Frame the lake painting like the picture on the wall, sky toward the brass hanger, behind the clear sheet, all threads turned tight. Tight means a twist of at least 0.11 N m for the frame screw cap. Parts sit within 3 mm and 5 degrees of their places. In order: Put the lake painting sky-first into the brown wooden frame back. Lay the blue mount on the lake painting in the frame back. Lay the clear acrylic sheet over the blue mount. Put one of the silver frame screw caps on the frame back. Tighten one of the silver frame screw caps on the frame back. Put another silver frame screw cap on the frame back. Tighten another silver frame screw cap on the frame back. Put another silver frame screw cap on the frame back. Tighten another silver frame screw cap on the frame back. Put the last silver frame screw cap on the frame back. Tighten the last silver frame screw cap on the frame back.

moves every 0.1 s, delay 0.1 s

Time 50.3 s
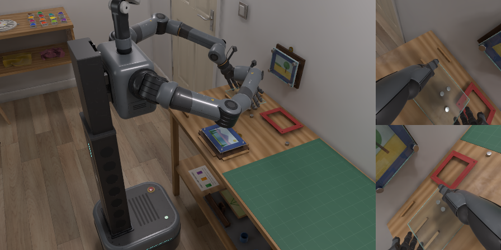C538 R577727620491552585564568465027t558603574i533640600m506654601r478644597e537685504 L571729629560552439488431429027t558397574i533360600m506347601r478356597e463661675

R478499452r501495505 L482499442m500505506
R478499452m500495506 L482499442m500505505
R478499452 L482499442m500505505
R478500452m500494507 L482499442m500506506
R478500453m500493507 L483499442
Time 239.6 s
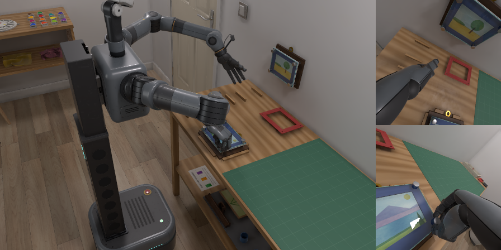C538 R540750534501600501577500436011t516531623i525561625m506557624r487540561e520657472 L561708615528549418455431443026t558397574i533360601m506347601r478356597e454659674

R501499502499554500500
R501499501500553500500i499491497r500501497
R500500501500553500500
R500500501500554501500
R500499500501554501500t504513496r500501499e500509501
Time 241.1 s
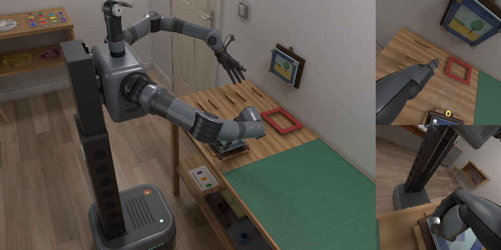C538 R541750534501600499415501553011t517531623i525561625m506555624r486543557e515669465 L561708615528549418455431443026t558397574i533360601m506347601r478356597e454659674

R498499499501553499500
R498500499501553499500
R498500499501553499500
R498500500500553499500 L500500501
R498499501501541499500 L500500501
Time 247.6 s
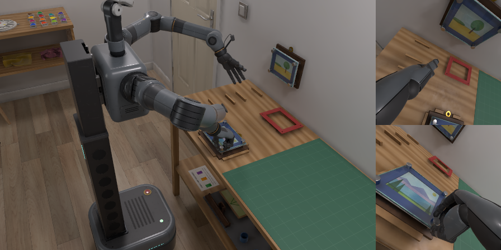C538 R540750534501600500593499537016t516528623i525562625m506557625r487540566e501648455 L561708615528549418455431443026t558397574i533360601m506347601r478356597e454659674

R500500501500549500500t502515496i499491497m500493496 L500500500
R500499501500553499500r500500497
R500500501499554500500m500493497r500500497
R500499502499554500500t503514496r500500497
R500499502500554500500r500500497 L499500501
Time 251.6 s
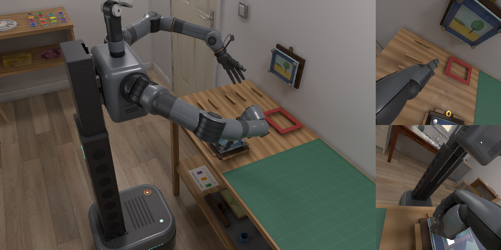C538 R541750533494600502403494521014t516531624i525562625m506560626r487540567e519672469 L561708615528549418455431443026t558397574i533360601m506347601r478356597e454659674

R500500499500507500500t504530488i499484494m500488493
R500500499500514500500t504524491i499487495m500490495r500500497
R499500500500518500500r500500497
R499499500500518500500r500500497
R499500500500518500500i499487496r500500497
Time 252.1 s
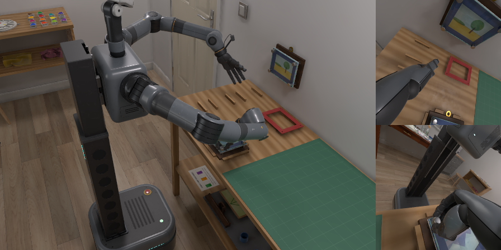C538 R541750533495600503408494539010t516533623i525561624m506559624r487540563e516671466 L561708615528549418455431443026t558397574i533360601m506347601r478356597e454659674

R499500500500519500500t504525490i499486495r500500497
R499499500500519500500t504523492i499487496
R499500500500517500500r500501498
R500500500500510500500r500501498
R500500500500504500500
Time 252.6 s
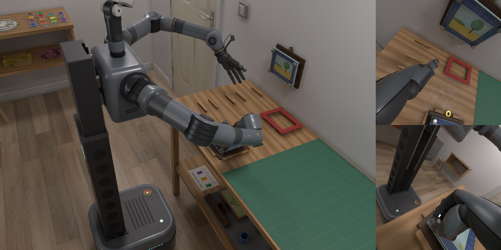C538 R541750533496600504426494567011t515533623i525560625m506559624r487540559e511668460 L561708615528549418455431443026t558397574i533360601m506347601r478356597e454659674

Rt506525490i499486495r500501499 L500500501
Rt506528488i499485494m500488494 L500500500
R500500500500501500500t507533485i499482493m500486493r500502499
R500500500500507500500
R499500500500514500500
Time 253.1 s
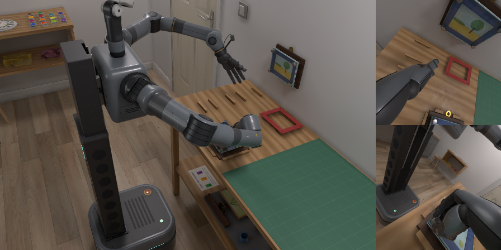C538 R541750533496600504429494570010t515533623i525560625m506559624r487542557e510667459 L561708615528549418455431443026t558397574i533360601m506347601r478356597e454659674

R499500500500518500500t507532486
R499500500500518500500
R499500500500518499500
R499500500500518499500
R500500500500518500500
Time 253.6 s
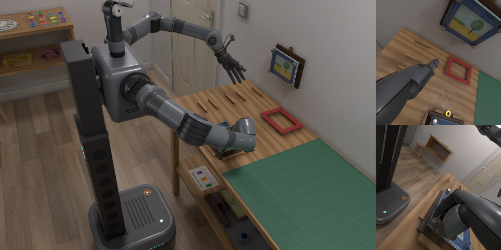C538 R541750533498600505453494588010t515533623i525560625m506559624r486543556e505663455 L561708615528549418455431443026t558397574i533360601m506347601r478356597e454659674

R500500500500517500500
R500500500500511500500
hold
hold
R500500500500508500500
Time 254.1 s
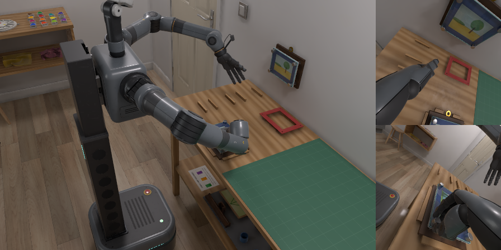C538 R540750533499600506474494597010t514533623i525560625m506559625r486543556e501659453 L561708615528549418455431443026t558397574i533360601m506347601r478356597e454659674

R500500501500516500500
R500500500500519499500
R500500500500520499500t510532485
R500500501500520500500
R500500500500518500500
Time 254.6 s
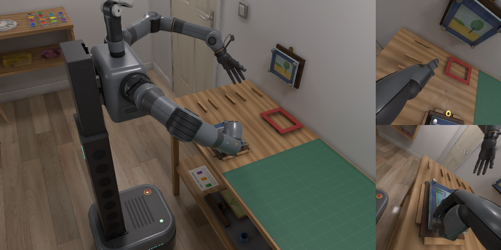C538 R540750533501600506500494600010t513533623i525560625m506559625r486543556e497655451 L561708615528549418455431443026t558397574i533360601m506347601r478356597e454659674

R500500500500511500500
hold
hold
R500500501497500500500t509525491i499487495m500488495
R500500502494499500500t503509498i500495499m500496499
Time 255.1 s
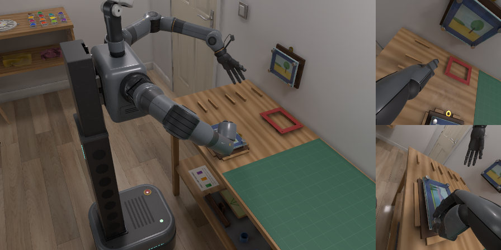C538 R540750533502600506517494598010t514533623i525560625m506559625r486543556e495652450 L561708615528549418455431443026t558397574i533360601m506347601r478356597e454659674

R500500501495495500500t500499500i500501500m500501500
R500498500498492500500i500502500
R501492499500492500500t500499500i500502500m500502500
R502485497500493500500t500499500i500502500m500502500
R504478492500492500500t501495500i500505500m500505500r500499502
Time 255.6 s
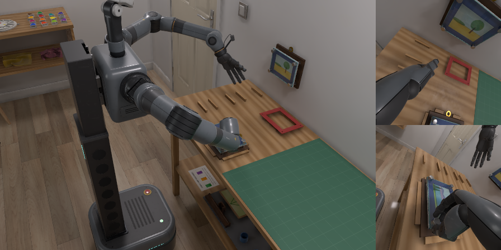C538 R540749533502600500507499600015t513531623i525562625m506561625r486543556e496653451 L561708615528549418455431443026t558397574i533360601m506347601r478356597e454659674

R506475486500490500500t502491500i501510500m500510500r500499505
R511475476500487500500t503486500i501514500m500514500r500499505
R516476467500485500500t502484500i502517500m500517500r500499505
R519476461500484501500t501482500i502518500m500518500r500499505
R520476459499484501500t501486500i501513500m500514500r500499504
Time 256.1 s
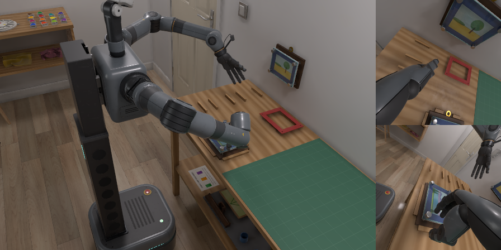C538 R545736523502600500486500599043t516517624i526577625m506576625r487542562e492646451 L561708615528549418455431443026t558397574i533360601m506347601r478356597e454659674

R520476460499484500500r500499503
R519478462499485500500r500499502
R516481467499487500500
R514484472499489501500
R511488478500491501500
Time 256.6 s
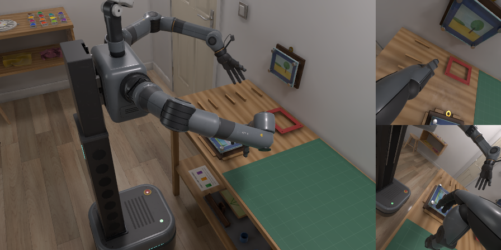C538 R555723502502600500459501591070t517503624i527589625m506590625r487540566e493646451 L561708615528549418455431443026t558397574i533360601m506347601r478356597e454659674

R508492484500494500500
R504495491499497500500
R501498497499499500500
hold
hold
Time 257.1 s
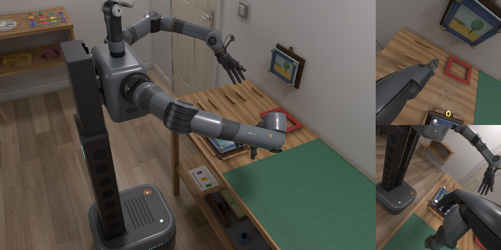C538 R559719495501600500450500587070t517503624i527589625m506590625r487540567e495648451 L561708615528549418455431443026t558397574i533360601m506347601r478356597e454659674

hold
hold
hold
hold
hold
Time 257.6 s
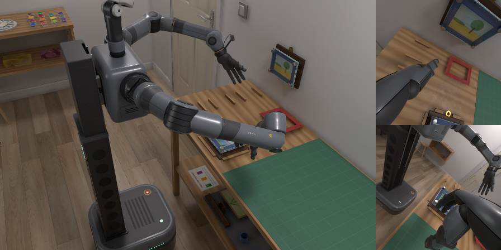C538 R559719495501600500450501587070t517503624i527589625m506590625r487540567e495648452 L561708615528549418455431443026t558397574i533360601m506347601r478356597e454659674

hold
hold
hold
hold
hold
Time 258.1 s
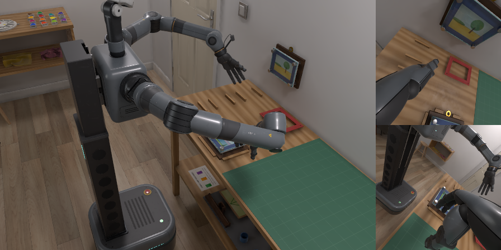C538 R559719495501600500450501587070t517503624i527589625m506590625r487540567e495648452 L561708615528549418455431443026t558397574i533360601m506347601r478356597e454659674

done
